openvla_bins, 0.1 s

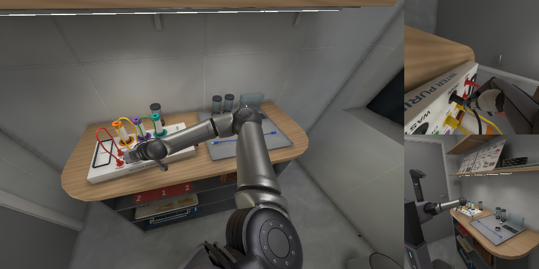R -290 89 583, -35 -2 94, -89 32 -32, 0, tips 9 36 105, 15 39 104, 6 39 53, -8 36 47. Base. Head -43 45. Camera 1411, 0 -71 -70

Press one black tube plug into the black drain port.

128 127 127 128 128 128 0 128 118 132 126 138 133 128 127 130 128 127 131 128 128 128 128 128
